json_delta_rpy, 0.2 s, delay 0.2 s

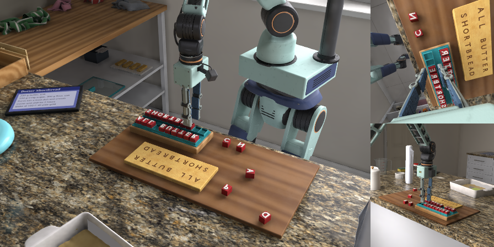R 448 -7 86, 0 0 -100, 98 20 0, 34. Base. Camera 1244 753 785, -59 -59 -55, -70 72 -2

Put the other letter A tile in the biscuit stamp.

{"arm": {"position": {"x": 4.9, "y": 42.6, "z": 0.0}, "rotation": {"roll": 0.0, "pitch": -0.1, "yaw": -12.5}}}
